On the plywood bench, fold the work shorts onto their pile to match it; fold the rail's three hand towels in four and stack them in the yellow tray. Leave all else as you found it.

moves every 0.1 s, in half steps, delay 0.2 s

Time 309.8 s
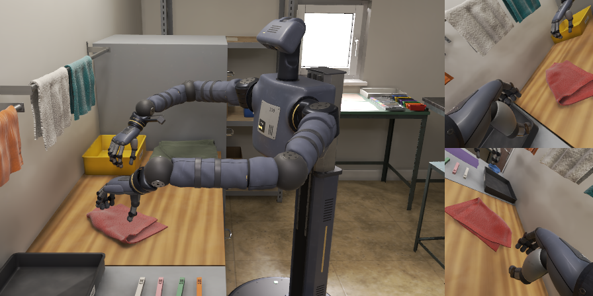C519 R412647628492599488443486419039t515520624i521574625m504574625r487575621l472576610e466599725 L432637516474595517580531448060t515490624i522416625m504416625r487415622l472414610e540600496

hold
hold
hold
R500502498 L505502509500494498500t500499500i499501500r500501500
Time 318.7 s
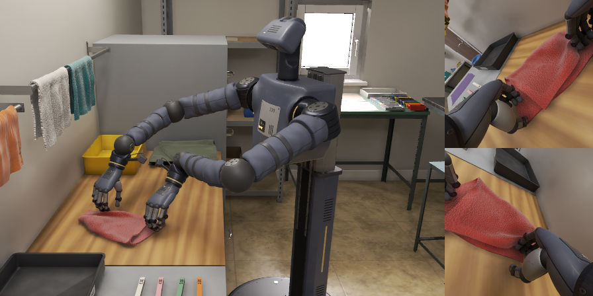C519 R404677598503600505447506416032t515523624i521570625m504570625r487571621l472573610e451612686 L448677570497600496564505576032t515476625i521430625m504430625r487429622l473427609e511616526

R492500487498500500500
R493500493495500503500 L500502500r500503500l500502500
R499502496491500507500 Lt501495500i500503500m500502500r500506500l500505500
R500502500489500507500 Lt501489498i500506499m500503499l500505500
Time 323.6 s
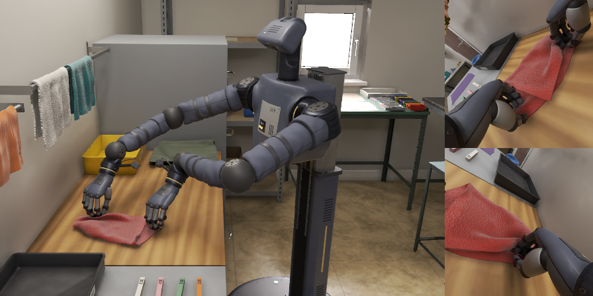C519 R398678587498600495457495410005t516540621i521558624m504562624r487560621l472562610e451616676 L448678570496600496564505576020t515470624i521435625m504435626r487435622l473432609e511616526

Rt499496502i500501501 Lt500502500r500503500l500503500
Rt499495502i500503501m500501501r500501500l500501500 Lt501495499i500503499m500502499r500506500l500507500
Rt499493502i500506501m500503501r500506500l500506500 Lt501490498i500505499m500503499
Rt499491502i500508501m500505501r500509500l500509500 Lt501485496i500507498m500504499
Rt500491502i500507501 L500508500i500506498m500503499r500502500
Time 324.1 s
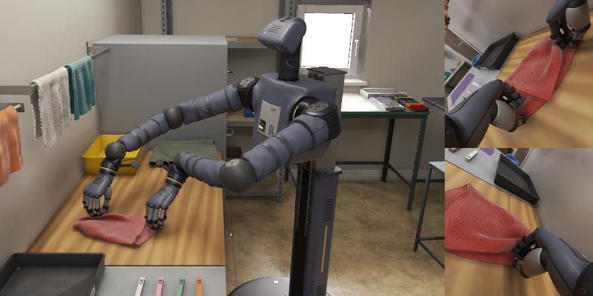C519 R398678587498600495457495410009t515536623i521559625m504562625r487558621l473560610e451616676 L448678570496600496564505576017t515469624i521437625m504437625r487439622l472437609e511616526

Rt500491501i500506500m500504500r500504500 Lt500495498i500504499r500502500l500502500
Rt500491501i500504500m500503500 Lt500501500i500501500m500501500
Rt500491501 Lt500503502i500500501m500500501
Rt500497501i500499501m500499501r500498500l500499500 Lt500502501
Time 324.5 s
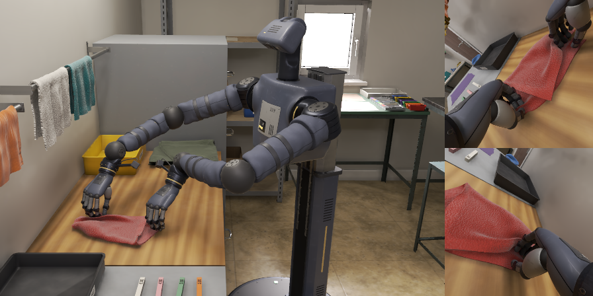C519 R398678587498600495457495410020t515531624i521566625m504566625r487566621l473568610e451616676 L448678570496600496564506576004t516459621i521441624m504440624r487442622l472440609e511616526

Rt501508499i500497500m500498500r500496500l500496500 L502508500t500499500i500502500m500501500r500501500l500501500
Rt502520494i500491497m500495498 Lt500499500m500502500r500502500l500502500
Rt503529489i500486495m500492497r500497500l500496500 L500508500t500501501i500501500m500501500
R500508500r500498500 Lm500501500
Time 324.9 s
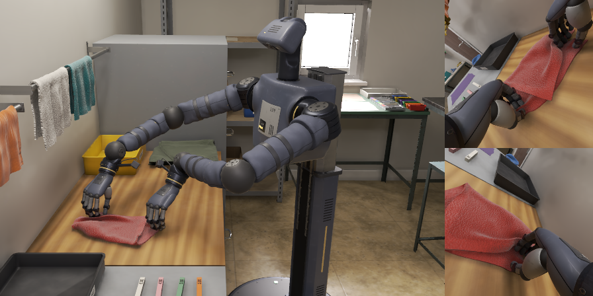C519 R398678587498600495457495410022t515530624i521566626m504566626r487565621l472567610e451616676 L448678570496600496564506576005t516461622i521441625m504440625r487443622l472441609e511616526

Ri499490497m500495498r500498500 Lt500499500i500501500m500501500r500501500
R500506500t501514494m500496499r500498500l500498500 L502506502t500501500l500501500
Rt501512495i499491497r500498500 Lr500501500
Rt501509497i500492498m500497500r500498500l500498500 Lt499503500
R498508502t500505499i500494499 Lt499503501i500500501
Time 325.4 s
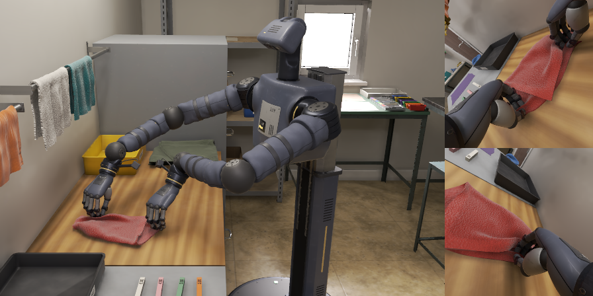C519 R398678587498600495457495410001t516545620i521561624m504561624r487559621l473561610e451616676 L448678570496600496564506576006t516462623i521441625m504441624r487445622l472444609e511616526

Rt501506498r500499500 L502508500t500501501i500501500
Rt501510496i500491498m501496499r500498500l500498500 Lt500495499i500504499m500502500
Rt501513494i500489496m501495498 Lt501487496i500508497m500504499
Rt502517492i500487496m501493498 Lt502479491i499512495m500506498r500501500
Rt502519491i499487495 L500508500t502477490i499513495m500507498l500501500
R500508500 Lt503476488i499514494m500507497
Ri499486495m500493497r500499500l500499500 Lt503476488i500515494m501507497r500501500
Rt502519490m500492497 Lt503475488m501508497l500501500
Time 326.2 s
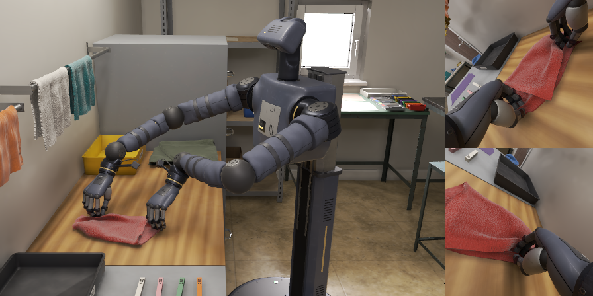C519 R398678587498600495457494410000t517545621i521560624m505560625r487557621l473559610e451616676 L448678570496600496564506576001t516459623i520443625m504443625r487446622l472444609e511616526

Rr500499500 L500508500r500501500
Rt502520490r500499500 Li498516494r500501500l500501500
R500508502i499485495l500499500 Ll500501500
hold
Rr500499500 Lt503475488r500501500
Rm500491497
R500508502t502521490l500499500 Lm500508497
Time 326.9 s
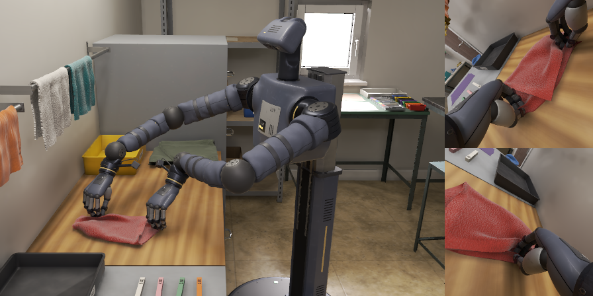C519 R398678587498600495457494410000t516545621i520560625m504559625r487555621l473557610e451616676 L448678570496600496564506576000t516459623i520443625m504444625r487448622l472446609e511616526

Ri500484494 Ll500501500
Rr500499500
Lt503474487i500517493
Rt502521489m501491496
R500506500 L502504498500500500500
R500492502498500502500 L500490498498502502500
R502472502495500503500 L499472496495504503500
R501444504491500505500 L497446494493504505500r500501500
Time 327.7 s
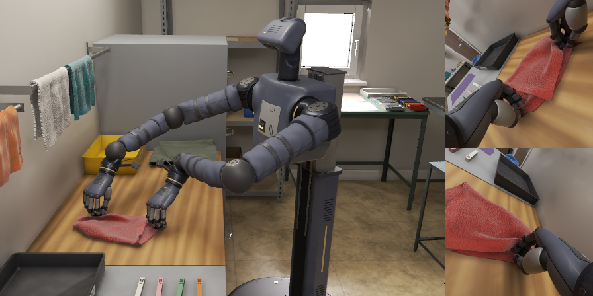C519 R398677587497600495457494410000t517545622i521560625m504559625r487554621l473556610e451616677 L448677570495600495565507576000t516459623i521443625m504445625r487448622l472447609e511616526

R501424504487500506500l500499500 L499426494491506509500
R503418508487500506500 L501418494488508510500e494454487
R505418509487502506500 L501418496488508510500e493450489
R505420509487502506500 L500422498489506509500e493454493
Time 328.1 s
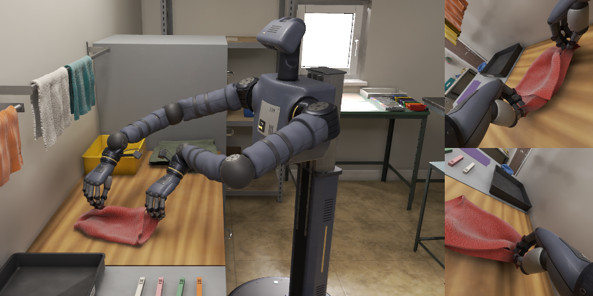C519 R398664588493599487457485411000t517545622i522560625m504559625r487554621l473556610e451612684 L447663569489599489568515572000t516459623i521443625m504445625r487449622l472447609e511609523

R505424511487502506500 L502424500489506509500e495458493
R506424513487502506500 L504424503490510511500e499462492
R510424516485506506500 L505424505490512513500e501460490
R513424520485508508500 L509424507490512513500e501454490
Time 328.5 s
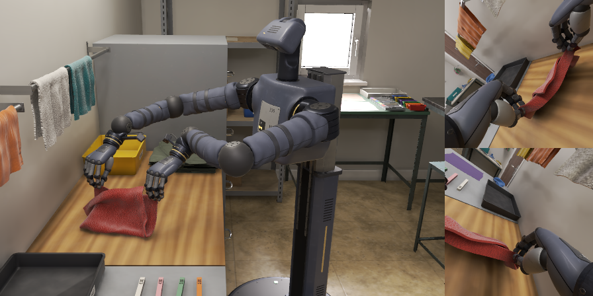C519 R399647590488597478456475414000t517545621i522560625m504559625r487554621l473556610e451607693 L447647568481597482570526567000t516459623i521442625m504445625r487449622l472447609e510600521

R517426525487508508500 L511426510490512513500
R520426527487508508500 L510426512490514513500
R522426529487508508500 L512428512490514513500
R524428532487506506500e516478545 L516428514490512511500
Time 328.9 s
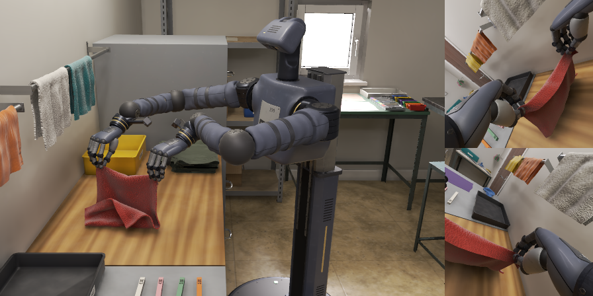C519 R402630594480593468453463420000t517545621i522560625m504559625r487554621l473555610e453604702 L449630570470593478573537557000t516458623i521442625m504445625r487449622l472447609e510591520

R524430532487506506500e518478545 L516428516490512511500
R524430532487508508500e520482543 L516430516490512513500e504446503
R524432534487508508500 L516432518492512513500e508426503
R526432534489508507500 L519432521493512509500e510412512
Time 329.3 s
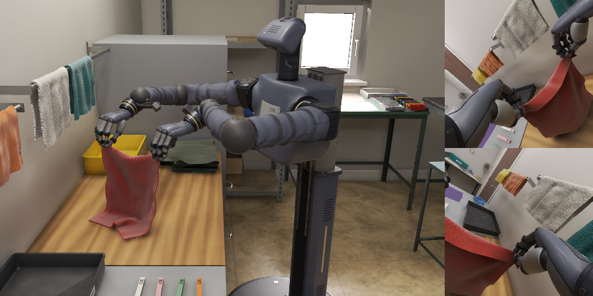C519 R407615601473588461452452427000t517545621i522560625m504559625r487554621l473555610e457599712 L452615573460588474574548547000t516458623i521442625m504445625r487449622l472447609e511581519

R528432534491508505500 L521434525495510507500e514406518
R529434536493508505500 L522434529497510508500e519404523
R527438538493508505500 L524438532495510507500e523406525
R522450531493506505500 L522450527495508507500e523422525
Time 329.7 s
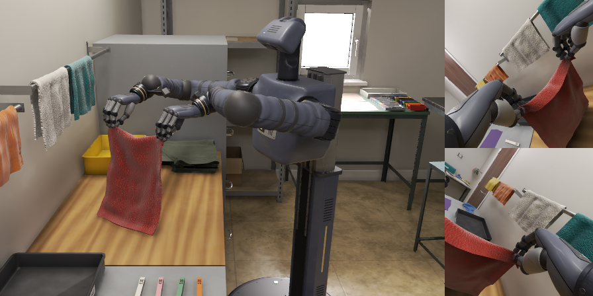C519 R412600608467584457450445433000t517545621i522560625m504559625r487554621l473555610e462596720 L456601578452584474574555540000t517458623i521442626m504445625r487449622l472447609e514562523

R517464523495504503500 L515464520497506506500e521440521
R509482511 L507482511e512468512
Le503488505
hold
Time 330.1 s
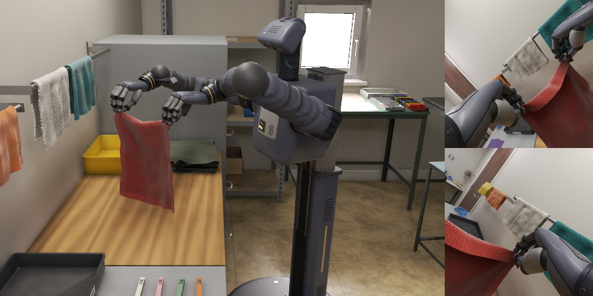C519 R416592613463581455449442437000t517546621i522560625m504559625r487554621l473555610e465593724 L459592583447581474573559535000t517458623i521442626m504445625r487449622l472447609e518549527

hold
R502500500
hold
hold
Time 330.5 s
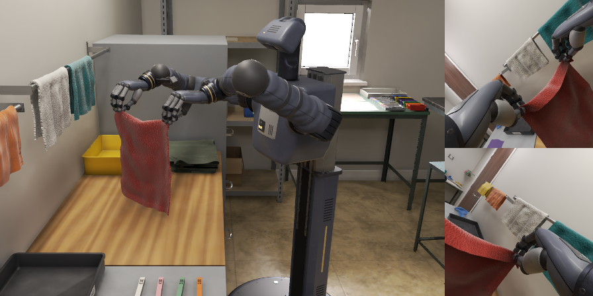C519 R415592613463581455449442437000t517546621i522560625m504559625r487554621l473555610e465593724 L459593583448581475573558535000t517458623i521442626m504445625r487449622l472447609e518549527

R502500500
hold
hold
hold
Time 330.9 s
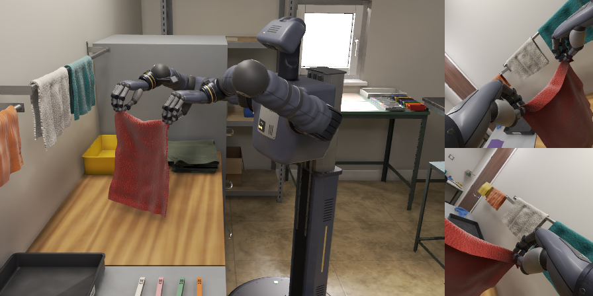C519 R416592613463581455449442437000t517546621i522560625m504559625r487554621l473555610e465593725 L459593583448581475573558535000t517458623i521442626m504445625r487449622l472447609e518549527

hold
hold
hold
hold
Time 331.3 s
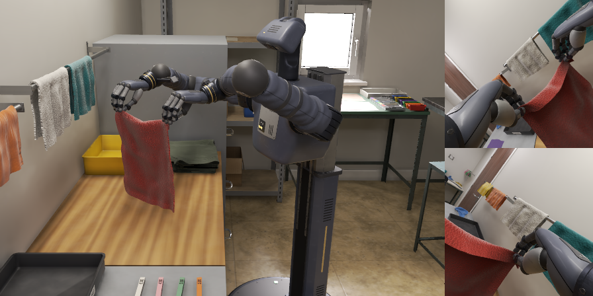C519 R416592613463581455449442437000t517546621i522560625m504559625r487554621l473555610e465593725 L459593583448581475573558535000t517458623i521442626m504445625r487449622l472447609e518549527

hold
hold
hold
hold
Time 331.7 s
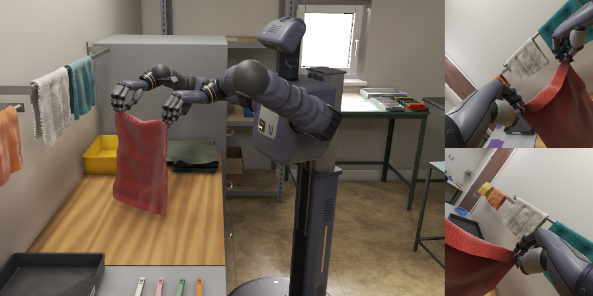C519 R416592613463581455449442437000t517546621i522560625m504559625r487554621l473555610e465593725 L459593583448581475573558535000t517458623i521442626m504445625r487449622l472447609e518549527

hold
hold
hold
hold
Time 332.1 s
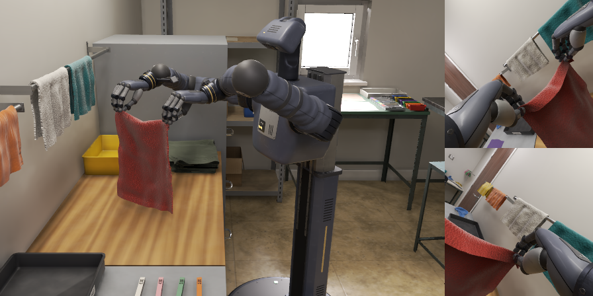C519 R416592613463581455449442437000t517546621i522560625m504559625r487554621l473555610e465593725 L459593583448581475573558535000t517458623i521442626m504445625r487449622l472447609e518549527

hold
hold
hold
R495508493 L495506491
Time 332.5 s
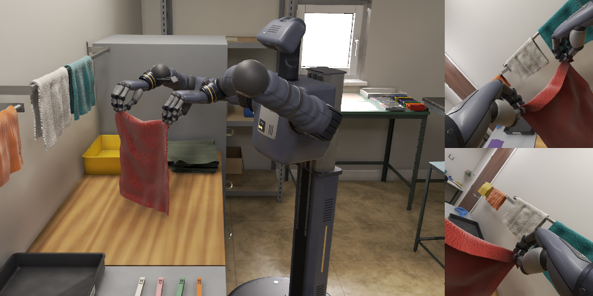C519 R416592613463581455449442437000t517546621i522560625m504559625r487554621l473555610e465593725 L459593583448581475573558535000t517458623i521442626m504445625r487449622l472447609e518549527

R488516484 L490516482
R480526471500502500500 L482526471500498502500
R475530464 L475532462
R471532460 L472530458502496500500
